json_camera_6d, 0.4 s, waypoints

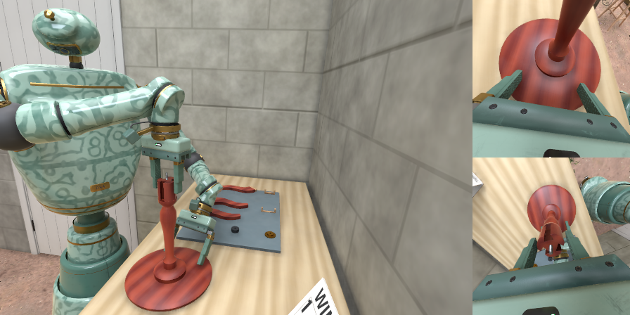R -170 68 598, -4 96 26, -90 -15 41, 56. L -154 285 715, -31 87 -38, -90 -15 40, 110. Base. Camera 505, 4 -96 -27
{"right": {"position": [-0.170, 0.068, 0.598], "rotation": [-0.434, 0.219, -0.874, -0.900, -0.151, 0.410], "gripper": 0.056}, "left": {"position": [-0.154, 0.285, 0.715], "rotation": [-0.293, -0.466, -0.835, -0.903, -0.151, 0.402], "gripper": 0.110}, "base": [0.000, 0.000, 0.000]}

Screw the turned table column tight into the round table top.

{"right": {"position": [-0.170, 0.071, 0.599], "rotation": [-0.436, 0.230, -0.870, -0.899, -0.151, 0.410], "gripper": 0.056}, "left": {"position": [-0.155, 0.293, 0.718], "rotation": [-0.290, -0.470, -0.834, -0.903, -0.154, 0.400], "gripper": 0.110}, "base": [0.000, 0.000, -0.001]}
